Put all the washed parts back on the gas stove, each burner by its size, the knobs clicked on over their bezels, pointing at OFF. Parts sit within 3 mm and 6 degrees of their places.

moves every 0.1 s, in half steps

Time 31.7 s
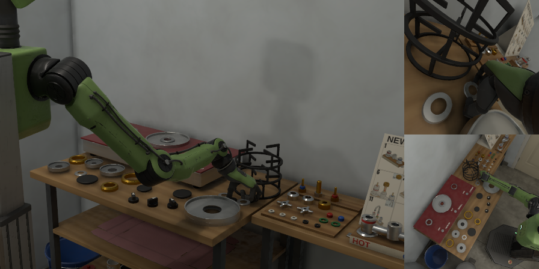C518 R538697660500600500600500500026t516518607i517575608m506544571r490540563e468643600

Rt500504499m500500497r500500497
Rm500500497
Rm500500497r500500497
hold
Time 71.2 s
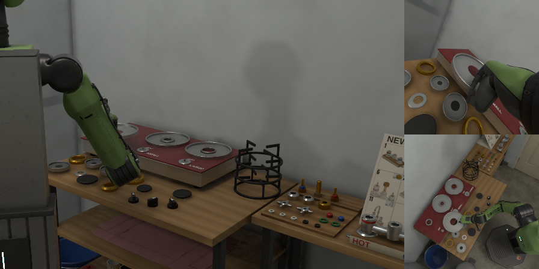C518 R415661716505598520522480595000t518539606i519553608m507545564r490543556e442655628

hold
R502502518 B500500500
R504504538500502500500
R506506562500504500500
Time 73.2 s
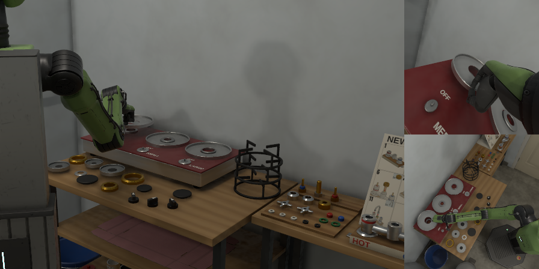C518 R423667772505598518527481594000t518539606i519553608m507545563r490543556e424643669

hold
hold
R496512500
R490526501502498502500
R492536499502496502500
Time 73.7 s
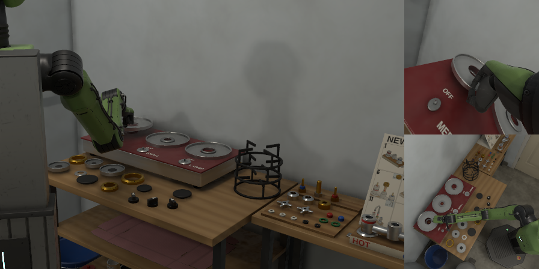C518 R422670772504598519526481595000t518539606i519553608m507545563r490543556e424644668

R496536498
R500530498500498500500
R500522500t504523482i506477480
R500512500t501509495i502491495
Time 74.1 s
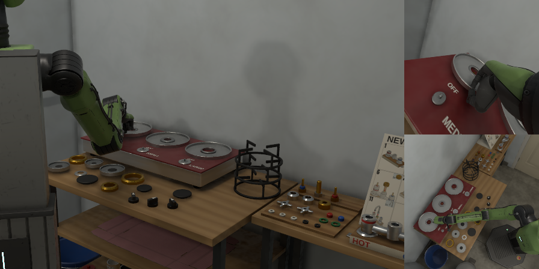C518 R422677772504598519525481595000t518539607i519553608m507545563r490543556e423645667

Rt500499500i500501500
R500500500t500498500i500503500
Rt500497500i499504500
Rt500496500i499504500
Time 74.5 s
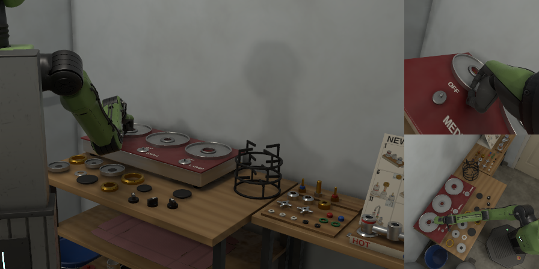C518 R422677772504598519525480595000t518536607i519556608m507545563r490543556e423645667

Rt500493500i499508500m500499505r500498504
Rm500498507r500497506
Rt500497500m500498507r500497507
Rm499500506r500499505
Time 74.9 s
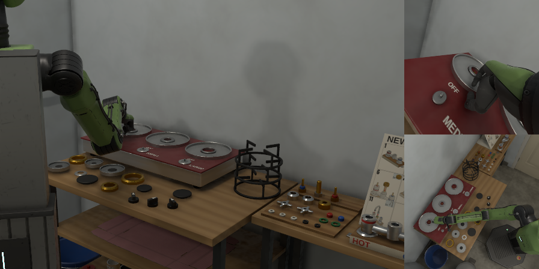C518 R422677772504598519525480595008t518530607i518563608m507542570r490540563e423645667

Rr500500504
Rm500501503
hold
hold
R498500500
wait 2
Rt500505500i501495500
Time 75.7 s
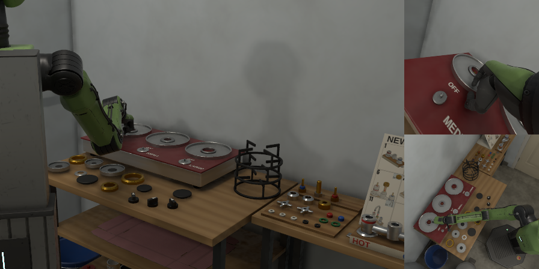C518 R422677772504598519525480595008t518530607i518564608m506543574r490540566e423645667

hold
Ri500495500
Rt500502500i500495500
Ri500495500
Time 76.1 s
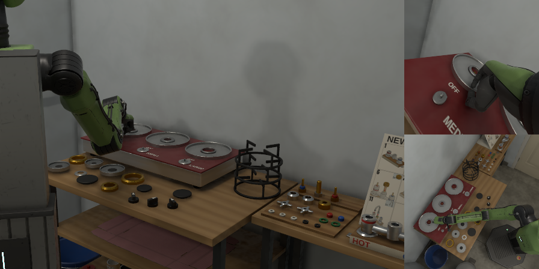C518 R422677772504598519525480595000t518535607i518557608m507543574r490540566e423645667

Rt500502500i501495500
Rt500502500i501495500
Rt500503500
Rt500504499i500500499
Rt501511493i502488492m500500499r500500499
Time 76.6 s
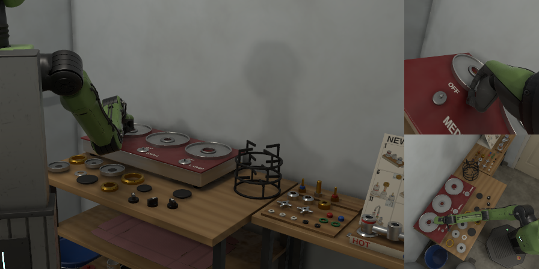C518 R422677772504598519525481595000t518538607i519553608m507543574r490540566e423645667

Rt503522483i505478482m500500497r500500497
Rt505529474i507472472
Rm500500497r500500497
Rt506530473i508471471m500500497r500500497
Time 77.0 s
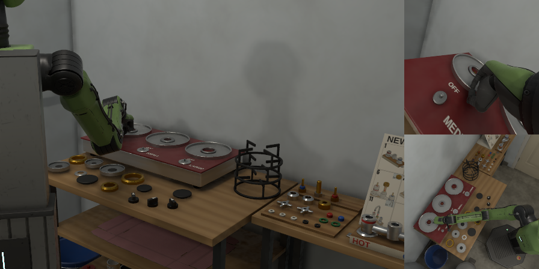C518 R422677772504598519525481595000t517539607i519553608m507544570r490540562e423645667

Rm500500497
Rm500500497r500500497
R500500502
R500500504m500500497r500501497
hold
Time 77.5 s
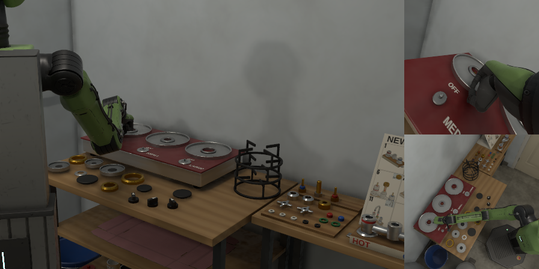C518 R422677772504598519525481595000t517540607i519553609m507544567r490540559e423645667

Rm500500497r500501498
Rt503517488i504482487m500500499r499500500
Rt500499500i500499500m500500502r500499501
Rt500499500i500502500m500500502
Rt500497500i500503500
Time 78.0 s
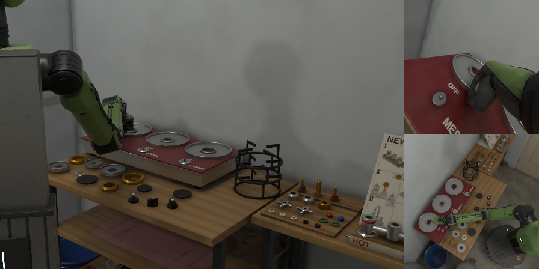C518 R422677773504598519525480595000t517538607i519554609m507544566r490541558e423645667

Rt500497500i499504500
Rt500493500i499508500m500500502r500500502
Rt500493500i499508499m500500505r500500505
Rm500500506r500499506
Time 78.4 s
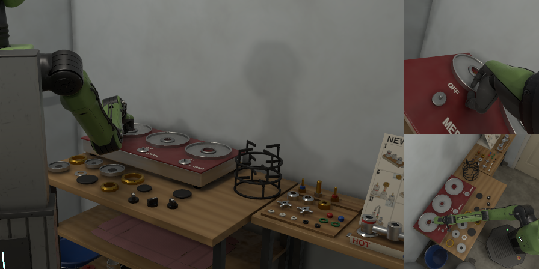C518 R422677773504598519525480595006t517531607i518562608m507543568r490540560e423645667

Rt501499500m500500505r500500505
Rr500500503
Rm499500502
Rr500500501
Rm500500501
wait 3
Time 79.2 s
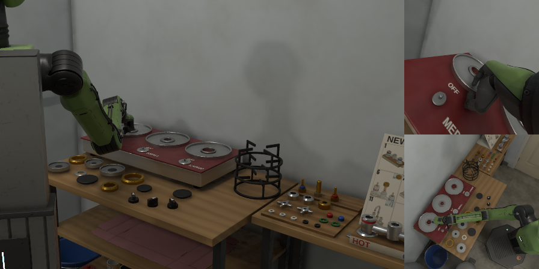C518 R422677773504598519525480595008t518530607i518564608m506543574r490540566e423645667

R500480500
R495460494500502500500t499496500i499504500
R481456472498500500500t498488501i498512500
R464470441494496501500t498485503i498515502
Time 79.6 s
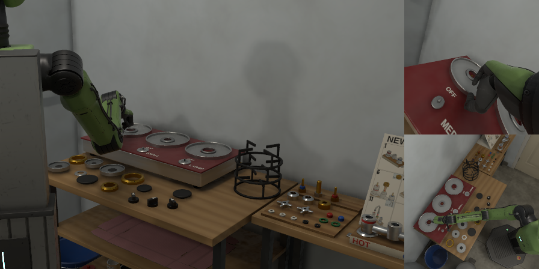C518 R420671771504598519525481595016t517525607i517569608m506543574r490540566e423645667

R450492420490492501500t498488502
R443508411490490501500
R441520407490486501500
R441524407490484501500
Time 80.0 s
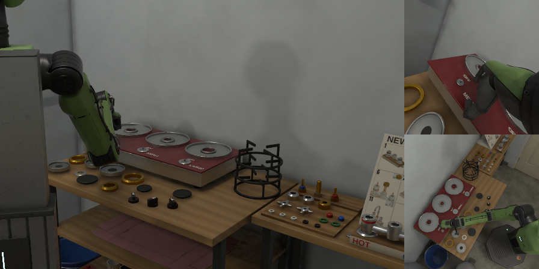C518 R410671753502599513518487597033t515514609i516580610m506543574r490540566e422653656

R441526407488482501500
R441524407488480501500
R441524407490480501500
R443528411490478501500
